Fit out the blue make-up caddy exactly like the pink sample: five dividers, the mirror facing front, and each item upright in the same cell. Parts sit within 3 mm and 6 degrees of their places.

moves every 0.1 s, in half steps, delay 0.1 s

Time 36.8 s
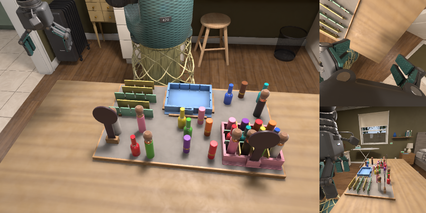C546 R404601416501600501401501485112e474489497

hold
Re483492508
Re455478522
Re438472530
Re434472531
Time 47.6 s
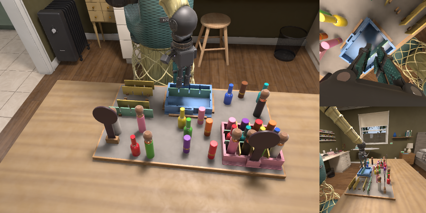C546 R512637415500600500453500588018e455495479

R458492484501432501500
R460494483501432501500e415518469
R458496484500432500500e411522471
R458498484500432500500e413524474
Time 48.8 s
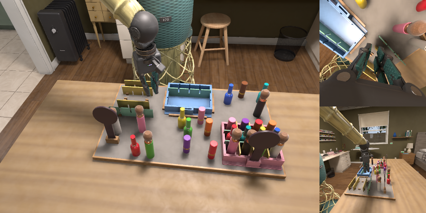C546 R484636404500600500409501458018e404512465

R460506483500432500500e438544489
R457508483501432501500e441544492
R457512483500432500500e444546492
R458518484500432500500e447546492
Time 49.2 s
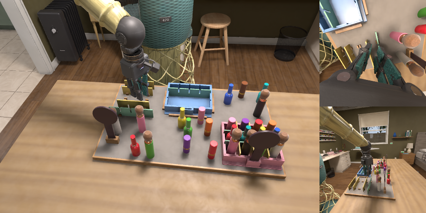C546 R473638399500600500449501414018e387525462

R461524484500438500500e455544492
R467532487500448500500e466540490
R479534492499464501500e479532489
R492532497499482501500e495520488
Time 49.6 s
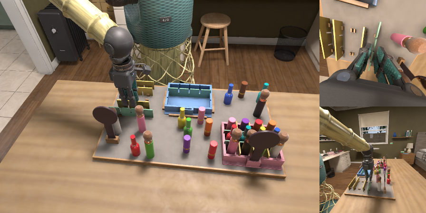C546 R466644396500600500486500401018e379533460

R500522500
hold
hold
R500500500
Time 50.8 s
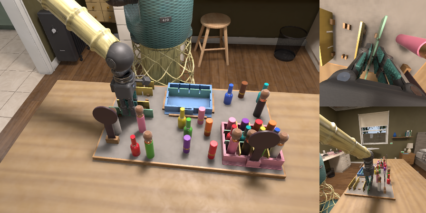C546 R465655396500600500487500401018e380536456

hold
hold
R501498501500500500482
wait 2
R500500500
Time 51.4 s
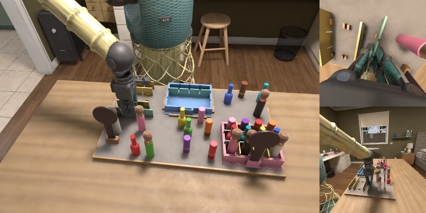C546 R465655396500600500487500401004e380537456

hold
hold
R500494500
R500482500
R508462503e494490511
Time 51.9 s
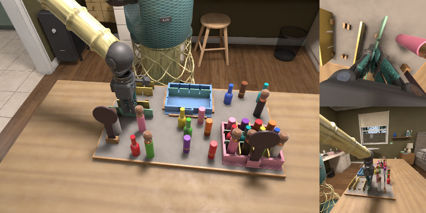C546 R465653396500600500487500401003e380536457

R522444507e501482513
R548438511501500499500e520474507
R580446516500500497500e544470495
R602460523e563470486
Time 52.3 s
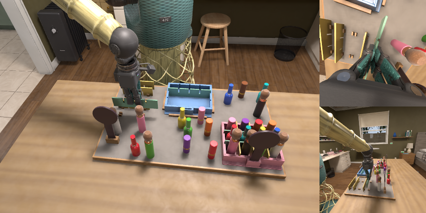C546 R476641398501600500487500401003e385531458

R611470526500500497500e572474480
R614478526500500494500e575480478
R614484523e577484478
R611492523499498496500e579488477
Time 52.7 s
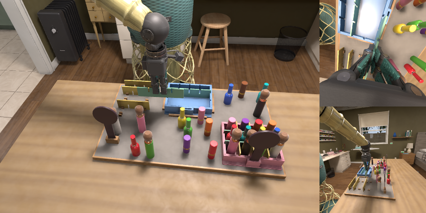C546 R500635404503600500487500401003e402525454

R609500525e579492477
R590512521499500496500
R560526515
R531532507
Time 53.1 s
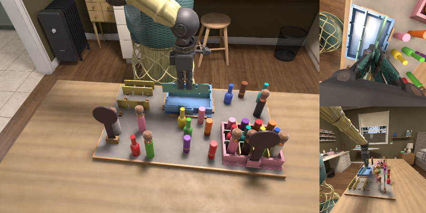C546 R520638409505600499488500401003e418525449

R510532502
R501522499
R500510500
hold
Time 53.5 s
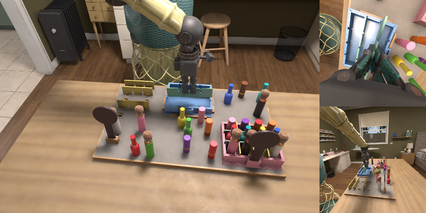C546 R521643409505600499488500401003e420526448

hold
hold
R500506500
R500512500501500499500
R500512500
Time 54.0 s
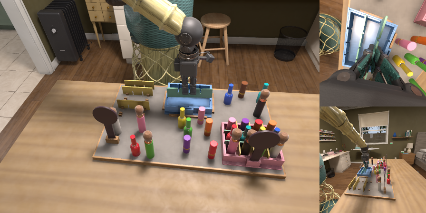C546 R521644409506600500488500401003e420527447

R499508501
R497506503
R497506503
R499508501500500503500e502506496
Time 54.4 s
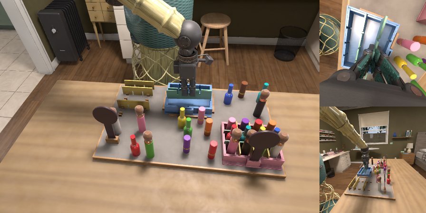C546 R521646409506600500488500401003e420527447

R500510500
R503514500501500507500
R506518500501500510500
R506522500
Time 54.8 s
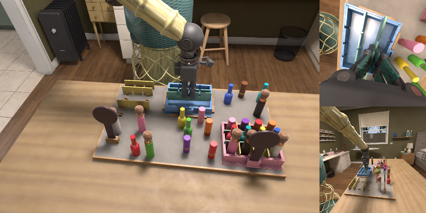C546 R521649409502600500488500401003e422528446

R501522499
R500518500500500500500
R500512500
R501504501
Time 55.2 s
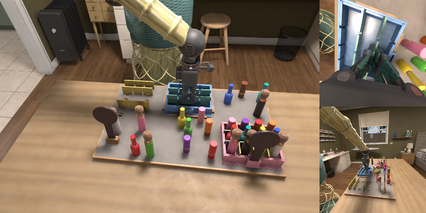C546 R521653409500600500488500401003e427530444

R501502501
hold
hold
R500502500500500500512
hold
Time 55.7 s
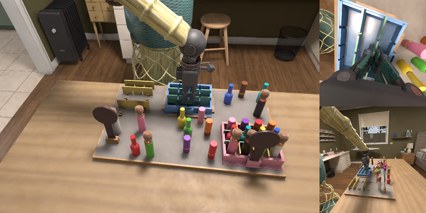C546 R521653409500600500488500401003e427529444

hold
hold
R501492501
R501480501
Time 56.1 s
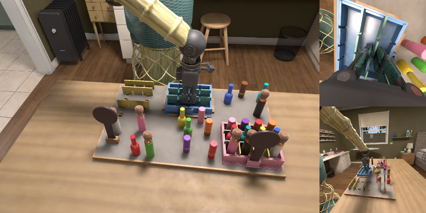C546 R521653409500600500488500401018e427529444

R494462503
R484446506e467480520
R461444520
R429456535
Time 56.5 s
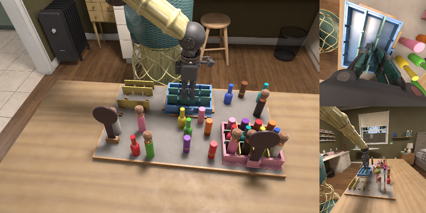C546 R520646410500600500488500401018e423526447

R407470547e405474547
R397482554e396484549
R393492555e396488552
R393498555e398494555
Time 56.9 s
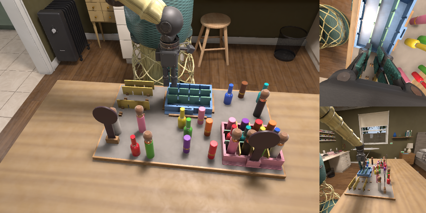C546 R498638420501600499488499401018e398520460

R393504555e400502556
R393512555e400508559
R403520548e411514551
R422528539e430518537
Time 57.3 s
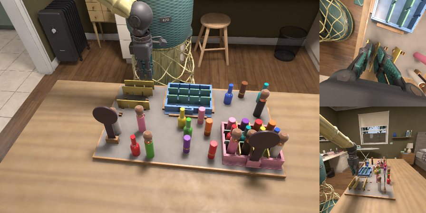C546 R477639431501600499488499401018e380521470

R449532525
R478532512
R496524504
hold
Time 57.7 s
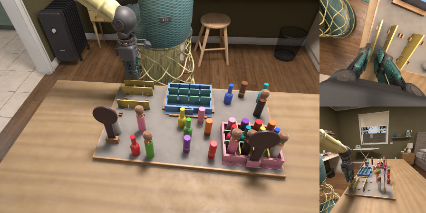C546 R465646437500600500488500401018e371524474

R500502500
hold
hold
R500514500
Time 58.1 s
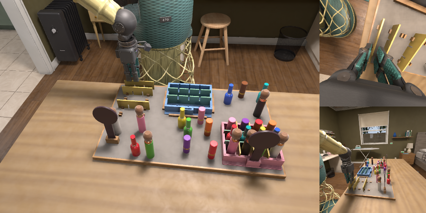C546 R465647437500600500488500401018e371524474

R500528500
R500534500
R501530499e506514483
R501518501500502500500e500512489
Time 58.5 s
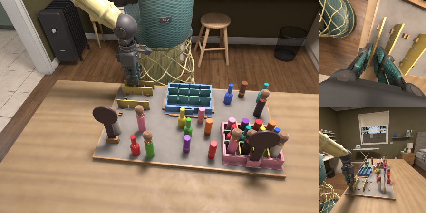C546 R465652436500600500488500401018e373525471

Re500504497
R500500500500500500500
hold
R500500500500500500482
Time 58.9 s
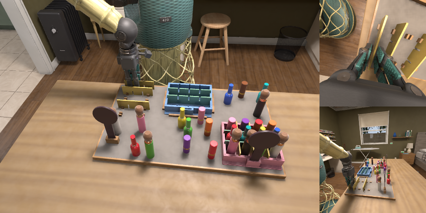C546 R465655437500600500487500401018e373527470

hold
R501498501
hold
R500498500
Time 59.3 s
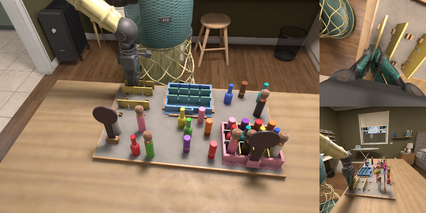C546 R465655437500600500487500401003e373527470

R500488500
R503472500
R511452498500506500500
R524438494500516500500
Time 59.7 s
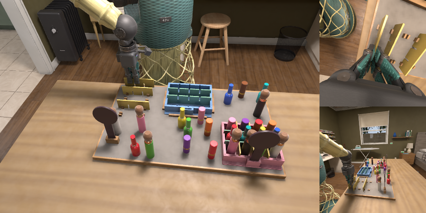C546 R466649436500600500485500401003e372524473

R550438487500532500500e537464504
R574444481500548497500
R592456476500558497500
R599466475499564499500
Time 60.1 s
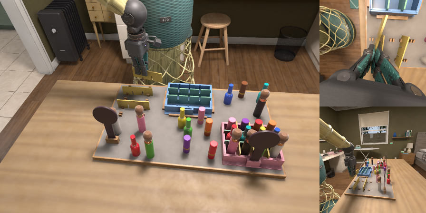C546 R480636432501600500453500412003e386514472

R600472473497566497500e612452487
R600478473496566496500e609460489
R599484472496566496500e618464495
R599488472497566497500e623466501
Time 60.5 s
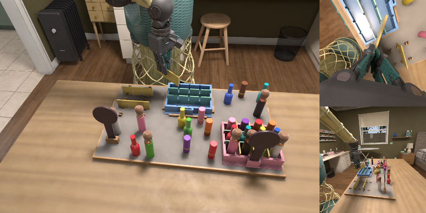C546 R503632427501600497416500446003e413504470

R602490472497566497500e627472503
R597496473496564498500e627478506
R590506474496560498500e623488507
R579516477496554498500e612498506
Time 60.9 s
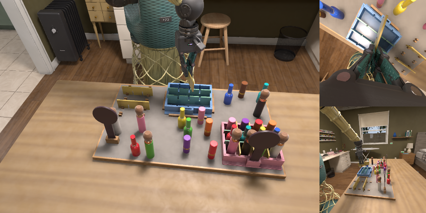C546 R524631421500600495400499492003e442500471

R556530484497538500500e586506500
R532538490499522499500e560512491
R512536495499510499500e533510489
R501528499e516510491
